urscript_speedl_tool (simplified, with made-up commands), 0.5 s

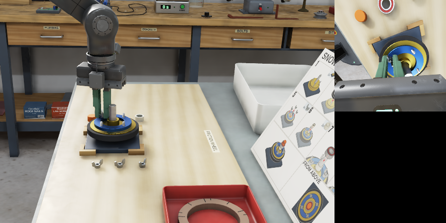R -147 420 1034, 0 100 0, 98 0 -18, 11. Base. Camera 500, 1 37 93, 100 -4 0

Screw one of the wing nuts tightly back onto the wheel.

speedl(in_tool([0.001, 0.001, 0.001, -0.01, 0.00, 2.00]), a=5)
rq_move(255)
set_base([0.000, 0.000, 0.000])
